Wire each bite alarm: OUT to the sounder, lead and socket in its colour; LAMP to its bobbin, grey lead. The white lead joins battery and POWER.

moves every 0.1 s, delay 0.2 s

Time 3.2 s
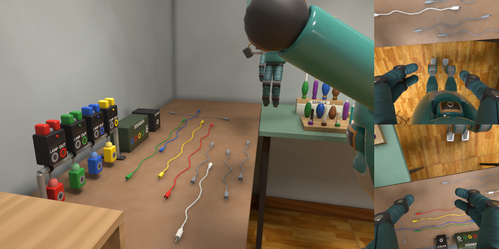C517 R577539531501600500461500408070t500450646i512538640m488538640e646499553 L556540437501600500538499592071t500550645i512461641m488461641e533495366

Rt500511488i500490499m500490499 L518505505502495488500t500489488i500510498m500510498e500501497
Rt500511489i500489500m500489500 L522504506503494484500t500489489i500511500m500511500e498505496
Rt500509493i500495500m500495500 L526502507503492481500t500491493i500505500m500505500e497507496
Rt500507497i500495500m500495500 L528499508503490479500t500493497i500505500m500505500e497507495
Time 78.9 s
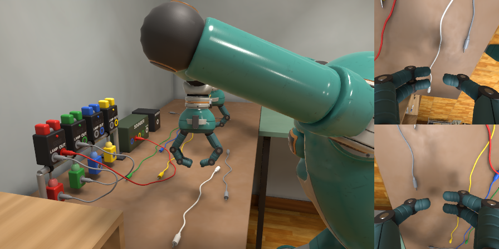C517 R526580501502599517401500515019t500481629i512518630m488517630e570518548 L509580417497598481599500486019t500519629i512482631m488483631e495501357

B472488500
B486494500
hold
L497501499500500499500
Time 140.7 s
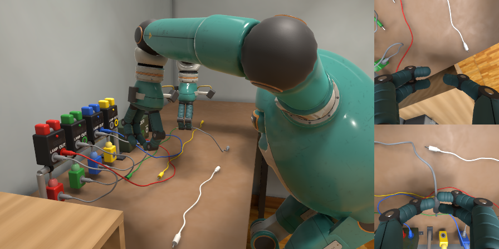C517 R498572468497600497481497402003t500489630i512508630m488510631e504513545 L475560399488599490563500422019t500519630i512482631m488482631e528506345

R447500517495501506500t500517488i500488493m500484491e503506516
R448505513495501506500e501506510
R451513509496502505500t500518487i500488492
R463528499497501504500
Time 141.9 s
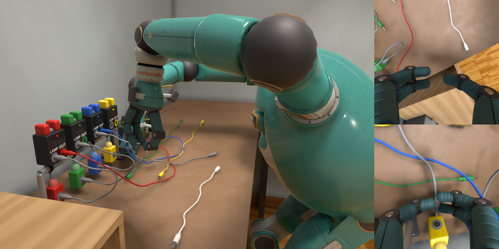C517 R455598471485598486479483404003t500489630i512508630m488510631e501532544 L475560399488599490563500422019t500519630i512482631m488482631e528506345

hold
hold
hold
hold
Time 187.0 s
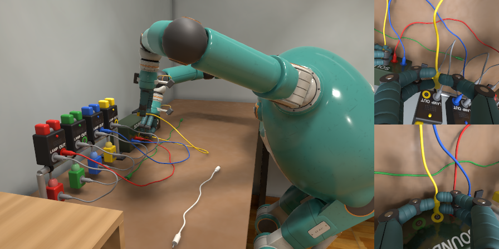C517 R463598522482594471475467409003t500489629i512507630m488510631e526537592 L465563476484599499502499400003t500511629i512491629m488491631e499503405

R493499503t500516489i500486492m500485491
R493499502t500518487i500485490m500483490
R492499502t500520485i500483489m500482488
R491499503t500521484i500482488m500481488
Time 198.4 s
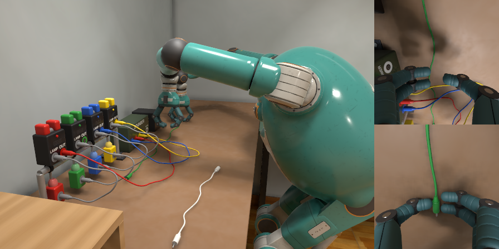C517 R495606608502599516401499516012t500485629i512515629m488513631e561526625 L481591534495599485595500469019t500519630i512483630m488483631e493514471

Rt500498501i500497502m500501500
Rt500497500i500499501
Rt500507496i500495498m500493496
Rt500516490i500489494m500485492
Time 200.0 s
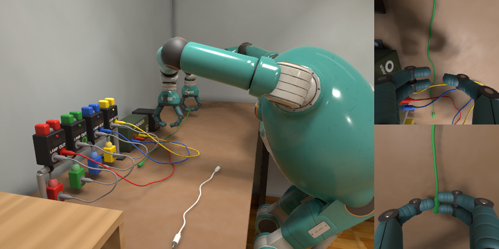C517 R509597630504599516403500524003t500489629i512509629m488509631e579520631 L481590534495599485595500469019t500519630i512483630m488483631e493513471

R526499548500504500500
R526498548501504500500 L500498500
R525498548501504500500
R525499548500505500500 L499499500
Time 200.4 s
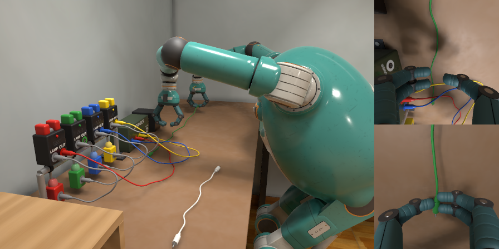C517 R520597651505599515405500531003t500489629i512509629m488509631e589519632 L481589534495599485595500469019t500519630i512483630m488483631e493513471

R526499548500505500500 L499499500500500501500
R525499547501504500500 L500498500
R523499544501504500500 L500498500
R519499536500503500500 L500498500
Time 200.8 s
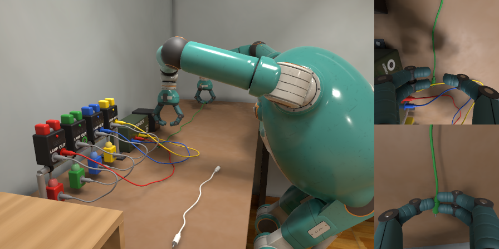C517 R532596671506599514407501537003t500489629i512509629m488509631e594518633 L481589534495599485595500469019t500519630i512483630m488483631e493513471

R515499527500502500500
R508499515 L500499500
hold
hold
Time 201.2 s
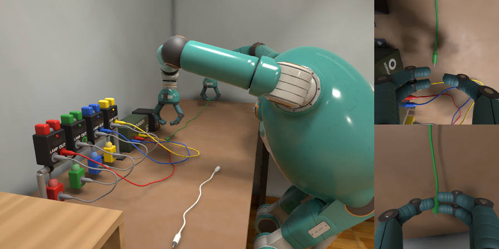C517 R540595687507599514409500541003t500489629i512509629m488509631e593520633 L481588534494599485595501469019t500519630i512483630m488483631e493512471

R500500500
hold
L500502501
L500513506501501500500
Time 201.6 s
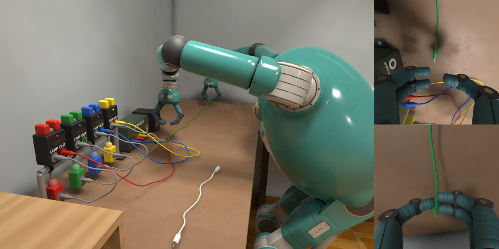C517 R541595688507599515409500541003t500489629i512509629m488509631e593520633 L481588534494599485595501469019t500519630i512483630m488483631e493512471

L501525511501503499500
L501531512500503499500
L500530511500503500500e504516516
L500524507e503512511
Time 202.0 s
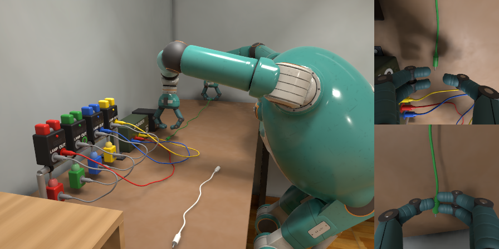C517 R541595688507599515409500541003t500489629i512509629m488509631e593520633 L481595537495599485594500467019t500519630i512483630m488483631e493516473

L500518504
L501514501
L500508500
L500504500
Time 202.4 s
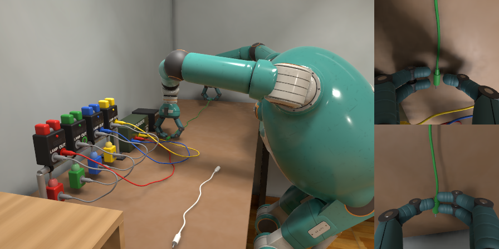C517 R541595688507599515409500541003t500489629i512509629m488509631e593520633 L482605540495599485594500465019t500519630i512483630m488483631e495522478

hold
hold
Li500499502
hold
hold
Li500499503
Li500498503
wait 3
Li500497503
Li500497504
hold
hold
Li500496504
hold
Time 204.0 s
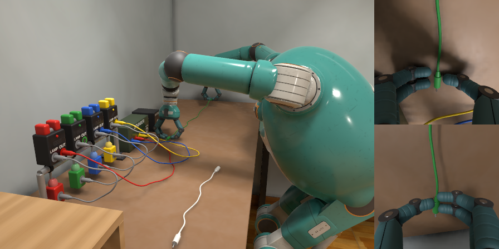C517 R541595688507599515409500541003t500489629i512509629m488509631e593520633 L481605540494599486594501465018t500518630i512484630m488483631e494523478

Lt500496500i500501503m500504500
Lt500495500i500504501m500505500
Lt500495500m500505500
L501504499t500496500i500505501m500505500
Lt500497500i500504501m500505500
Lt500502500i500504501m500501500
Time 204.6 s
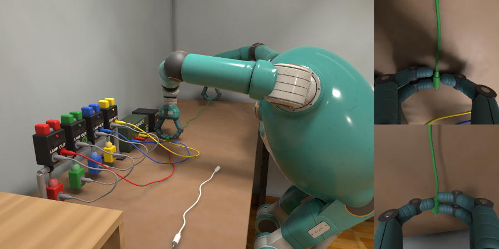C517 R541595688507599515409500541003t500489629i512509629m488509631e593520633 L481605540494599486594501465010t500514630i512487630m488487631e494523478

Li500501501
Lt500494496i500504498m500506496
Lt500485490i500509494m500513492
Lt500479485i500515491m500518489
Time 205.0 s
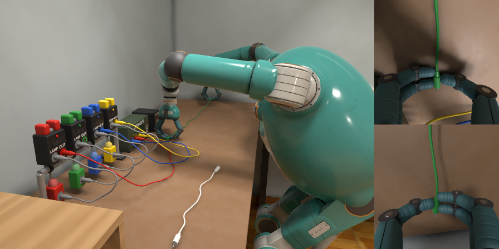C517 R541595688507599515409500541003t500489629i512509629m488509631e593520633 L481605540494599486594501465008t500514629i512490630m488489631e494523478

R499500499 L501502500
R497500493500498500500 L502496501i500515492
R494500485500495501500 L502489503t500481486
R490499474500492502500 L501479502500502500500t500482487i500514492
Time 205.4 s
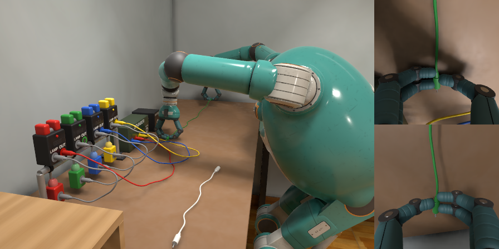C517 R541595688507599515409500541003t500489629i512509629m488509631e593520633 L481606540494599486594500465003t500511628i512491628m488490630e495523478

R486498464501489502500 L500472498500504499500t500484490i500512494m500515492
R483497456501486503500 L496467487500507499500t500486491i500511495m500514493
R481498451500484503500 L493466477500510499500e494475475
R480498449499484503500 L491466470499512498500t500485490
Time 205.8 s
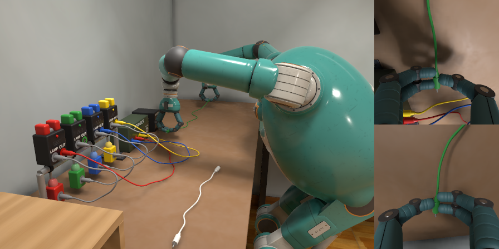C517 R536595676502599516404498528003t500489629i512509629m488509631e598518633 L482596540495599486592500461003t500511629i512491629m488490630e495519477

R480498449500484503500 L491467468499513498500
R480498450500484503500 L490466468500513498500
R481499450499484503500 L490468468499513498500
R480498450499484503500e493497499 L490469467499514498500
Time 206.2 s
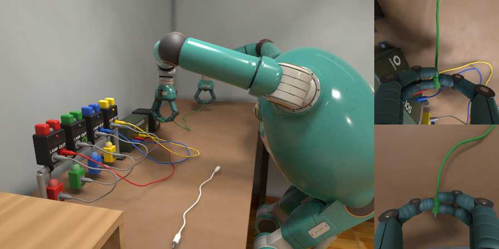C517 R527594654494598516400493505003t500489629i512509629m488509631e601516632 L478582527494599487584497445003t500511629i512491630m488491631e492510464

R480498450499484503500 L490470467499514499500
R480498449498483503500 L489475464499514499500
R482500450498483502500 L488481462498515498500e502491466
R480499450499484503500 L488486461498516498500e503493466
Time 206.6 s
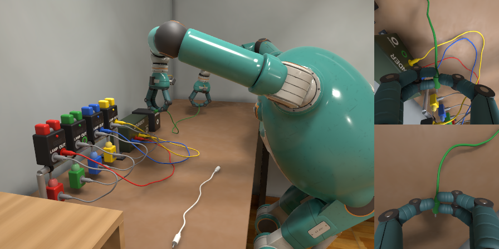C517 R518593633486598513402488481003t500489629i512509629m488509631e599515632 L473568513494599487571495429003t500511629i512491630m488491631e491503449

R480498450499484503500 L488491461498516498500e503497466
R480498450498484503500 L488496461498516498500e503501466
R480497451498484502500 L488496461498516499500e504502467
R480498451498484502500 L488497461498516499500e506502467
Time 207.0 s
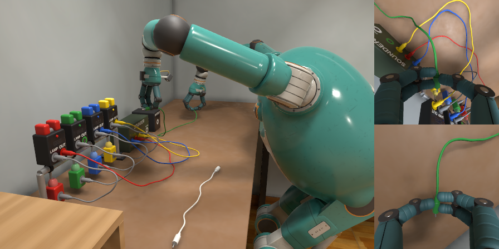C517 R509593611480598507411484458003t500489629i512509629m488509631e591517632 L468563497494599486552491415003t500511629i512491630m488491631e491500434

R480498450498484503500 L488497461498516499500e507502469
R480498450497483503500 L488497461498516499500e508503470
R480498450497483502500 L488497461498516499500e509503471
R480499451497484502500 L488498461497516499500e510503472
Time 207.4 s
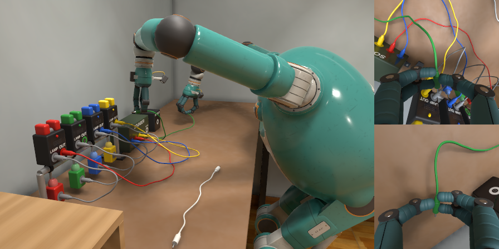C517 R500592590475597498424479439003t500489629i512509629m488509631e578519631 L463562480493599485530488405003t500511629i512491630m488491631e494501420

R480498451497484502500 L488499461497516499500e511503473
R480498451498484502500 L488500461498516499500
R480498450498484502500 L488501461498516500500
R480498450497484501500e464506478 L487502461497516500500
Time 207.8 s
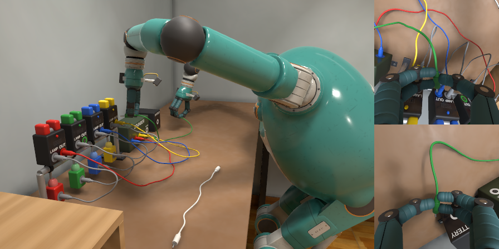C517 R491591568475596488441475423003t500489629i512509629m488509631e563522626 L457561463491598484507485401003t500511629i512491630m488491631e498503408

R479498450497484501500e465503475 L487503461497516500500
R479498451497484501500 L487504461497516500500
R479500452497484501500 L486506462498515500500
R478508458497486501500 L484513469498512500500
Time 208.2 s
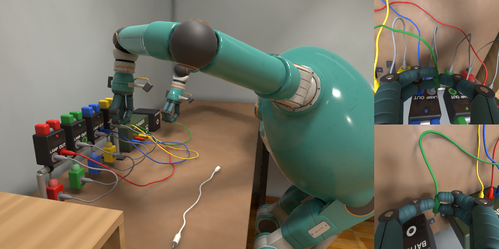C517 R482590547477595479462471412003t500489629i512509629m488509631e547524616 L452562446488598483484482403003t500511629i512491630m488491631e503505397

R476513466498490501500 L483517479499509501500
R479517480499494501500 L485518489
R484517491 L488516496
R491512498 L493510500
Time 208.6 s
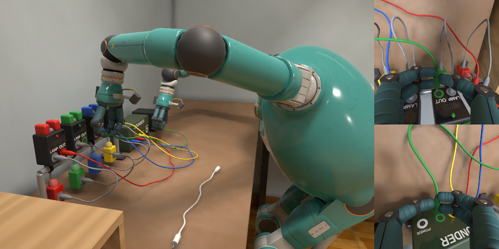C517 R472594530481594471478468408003t500489629i512509629m488509631e534529604 L445568434486598484468480407003t500511629i512491630m488491631e506508391

hold
hold
hold
hold
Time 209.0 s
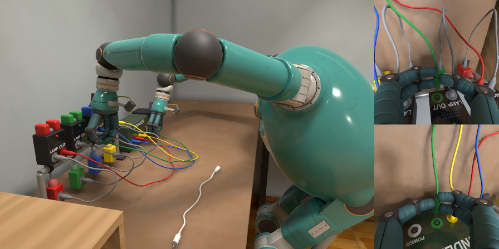C517 R469598529481594471479467408003t500489629i512509629m488509631e531533600 L442571434485598484468480407003t500511629i512491630m488491631e505509392

hold
hold
hold
hold
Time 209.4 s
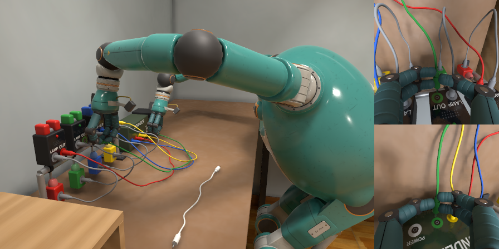C517 R469598529481594471479467408003t500489629i512509629m488509631e531533600 L442571434485598484468480407003t500511629i512491630m488491631e505509392

hold
hold
R499500500 L499500500500501500500
R498499500500499500500 L498499501
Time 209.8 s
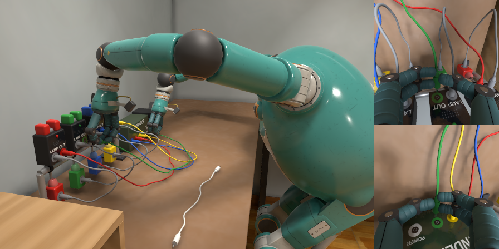C517 R469598529481594471479467408003t500489629i512509629m488509631e531533600 L443571434485598484468480407003t500511629i512491630m488491631e505509392

R496498500501498501500 L496499501499502499500
R495498501501498502500 L495498501499502499500
R495498501501498502500 L495499501500502499500
R496499501 L496500501
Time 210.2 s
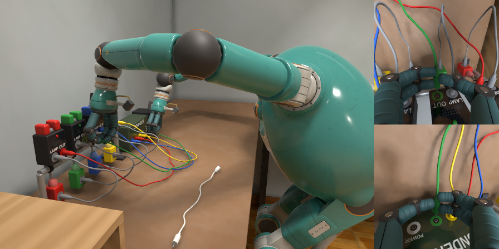C517 R468597529480594471481468407003t500489629i512509629m488509631e531533600 L441571434486598483466479408003t500511629i512491630m488491631e505509392

R495500501500499500500 L496501501
R495502501 L495501501
R495502501e498498498 L494501502
R495500501 L495500502e497500505
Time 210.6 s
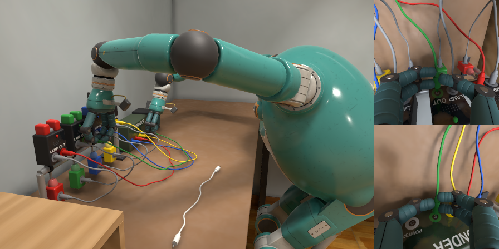C517 R466597530480594471483468407003t500489629i512509629m488509631e530533599 L439571435486598484465480409003t500511629i512491630m488491631e503510394

R494499502 L495499501e497496506
R493498502t500517488i500487493m500484491 L494498502i500512493m500514492e496497506
R492499502t500519486i500486491m500482489 L493500503t500483488i500514492m500516490
R492500502t500521484i500484490m500480487 L491500503t500481486i500515491m500518489
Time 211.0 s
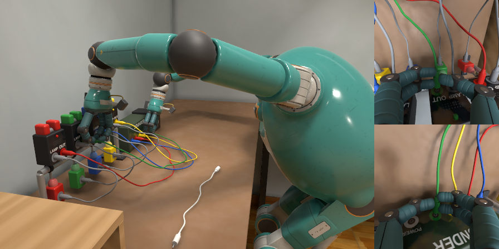C517 R464598530480594471483468407003t500489629i512509629m488509631e530532598 L438571435487598483465480409003t500511629i512491630m488491631e502510396

R491499503 L492500502t500479484i500517490m500519488
R490499504 L491499503
R488499504 L489500504m500520487
R488499504 L489500504
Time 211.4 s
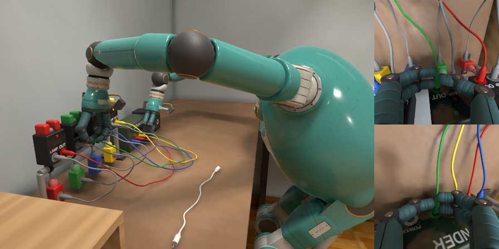C517 R463598530481594471483468407003t500489629i512508629m488509631e529533597 L436571435487598483465480409003t500511629i512492630m488490631e501510397

R490499503 L489500504
R490499503
hold
hold
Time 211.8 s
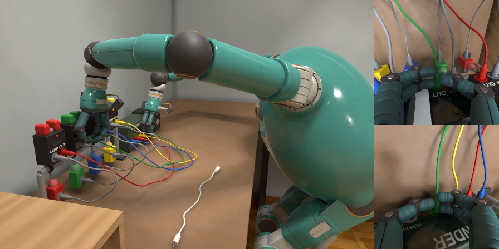C517 R462598531481594471484468407002t500489629i512508629m488509631e529533596 L435571436487598483465479409003t500511629i512492630m488491631e500510398

R495499502t500519486i500486492m500483489 L496500502t500481485i500515490m500518488
R499500501500500500500t500510492i500495496m500493494 L499500501500500500500t500491493i500506496m500508494
R500499501t500497499i500505500m500504498 L500500500t500503499i500495500m500496498
Rt500493500i500509501m500509499 Lt500508501i500491501m500492500
Rt500492501i500510502m500509500 Lt500508501i500490501m500491500
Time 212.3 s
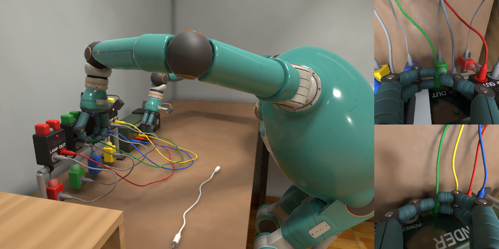C517 R462598531480594471483468407003t500489629i512508629m488509631e529533597 L435571436487598483465479409003t500511629i512492630m488491631e501510398

R501499500t500493501 L500498501
R507490501500501500500t500498500i500503500m500502500 L505491501t500504500i500497500m500497500
R513479501501502500500 L510482500500499500500
R518478495501508499500i500499500m500499500 L514479493501494500500t500499500i500501500m500501500
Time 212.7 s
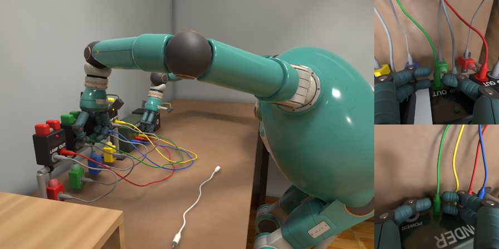C517 R462597531481594471483468407019t500481630i512518631m488518630e529533597 L435570436487598483465479409019t500518630i512482631m488483631e501510398

R519484487502515499500 L516482486502488500500
R517491481503519499500 L515490481502485500500
R515495478503519498500e492485485 L512495480502484500500
R514497479503519498500 L511497480502483500500
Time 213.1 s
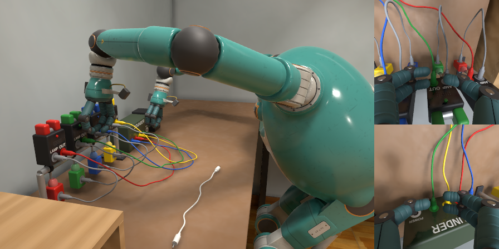C517 R469589529478594476472470409019t500481629i512518631m488517630e531527599 L440563433488598483473481406020t500519630i512482631m488482631e504508394

R514496479503519498500 L511498480502483500500
R514497479503519498500 L511499480503483501500
R514497479502519498500 L511500480503483501500
R514497479502519498500 L511501479502483501500
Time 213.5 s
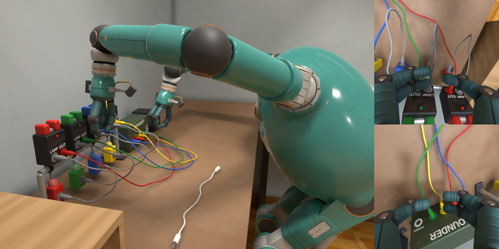C517 R475587520475596487447475419019t500481629i512518631m488517630e527522592 L446561425491598484497483401019t500518630i512482631m488483631e509508388

R514496480502519497500 L511502479502483501500
R513497480502520497500 L511504480502483501500
R513497479502520497500e491492471 L511505480502483501500
R513497479502519497500e493492469 L511505480501484501500
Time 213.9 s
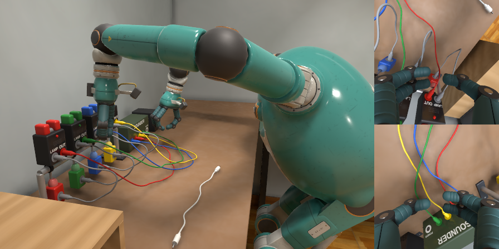C517 R481586511475597498426480436019t500481629i512518631m488517630e522519582 L450561416493599485523487403019t500518630i512482631m488483631e516509381

R513496479502519497500e495493472 L511505480501484501500
R513497480501519497500 L511505480502483502500
R513497480501519496500 L511505480502483502500
R513496480501519496500 L510505480501483502500
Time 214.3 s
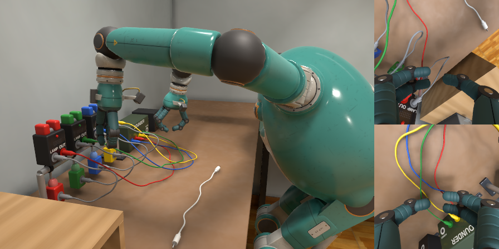C517 R486584503480598508410485459019t500481629i512518631m488517630e519516569 L455563407495599486546490412019t500518630i512482631m488483631e522510376

R513497479501519497500 L511507480501483501500
R513497479500519497500 L511510480501484502500
R513496480500519497500 L511512480501484502500
R513496481500519496500 L511514480501483502500
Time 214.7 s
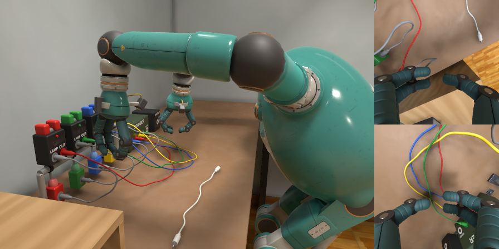C517 R492583494488598514401490486019t500481629i512518631m488517630e518515558 L460566399495599486567493426019t500518630i512482631m488483631e529511371

R513497480500518496500 L511515480501483502500
R513497480500518497500e502498479 L511516480500483502500
R513496480499519497500e502498481 L511517480500483502500
R513496480499519497500e502499483 L511517480500484502500e516505493
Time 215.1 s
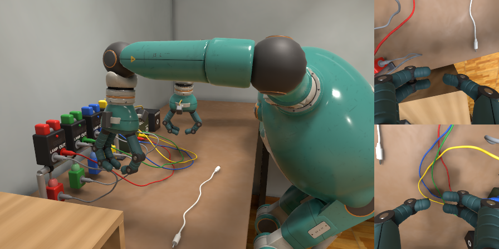C517 R497581486497599516401495514019t500481629i512518631m488517630e518516548 L464572390495599486583497445019t500518630i512482631m488483631e536513368

R512497482499518497500e502501485 L510515482500485502500
R507499489499511498500e501501491 L506510489500490502500
R502499496
hold
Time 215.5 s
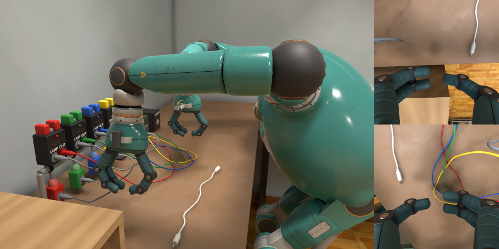C517 R503580477506599515409499541019t500481629i512518631m488517630e519515540 L469579382495599485594499466019t500518630i512482631m488483631e542514365

hold
B499500500
B490501500
B476501500
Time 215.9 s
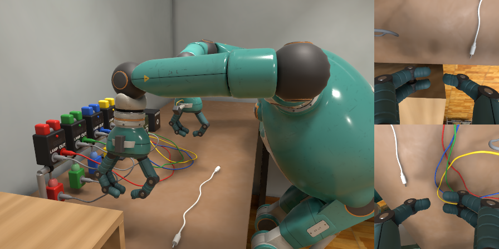C517 R504579476507599514410500544019t500481629i512518631m488517630e519515540 L470580381495599484595500469019t500518630i512482631m488483631e543515365

B461501500
B453501500
B453501500
B463501500
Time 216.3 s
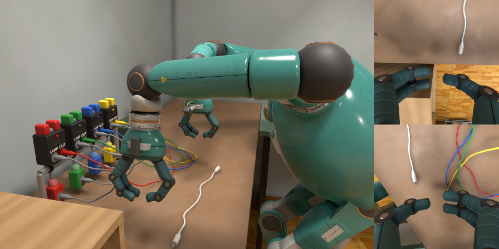C517 R514580473507599514410500544019t500481629i512518631m488517630e527515537 L480580377495599484595500469019t500518630i512482631m488483631e552515362

B480500500
hold
hold
hold
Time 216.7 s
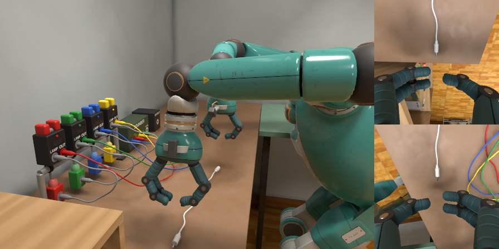C517 R528579468506599514410499543019t500481629i512518631m488517630e543515533 L494579373494599485595501469019t500518630i512482631m488483631e567515357

hold
hold
hold
hold
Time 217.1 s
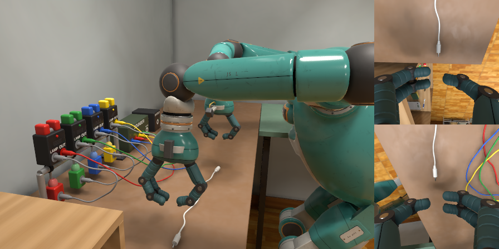C517 R527579469507599514410500544019t500481629i512518631m488517630e542515533 L493580374495599484595500469019t500518630i512482631m488483631e566515358

R501513500 L500512500
R502525500 L501524500
R501529500 L500528501
R500524500 L500523501
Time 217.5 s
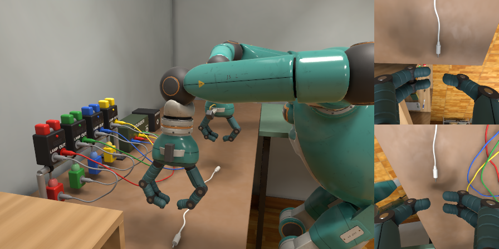C517 R527583469507599514410500543019t500481629i512518631m488517630e542516533 L493583374495599484595500469019t500518630i512482631m488483631e566515358

R501514500 L500513500
L501505500
hold
R500500500
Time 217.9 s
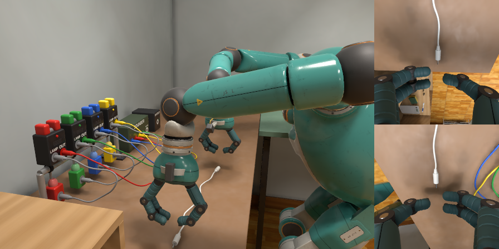C517 R528591469507599514410500543019t500481629i512518631m488517630e541522533 L493591374495599484595500469019t500518630i512482631m488483631e565515358

R499502499 L500501501
R496511493 L502510506501499500500
R494520487 L504520512
R493524486 L505524513500499499500
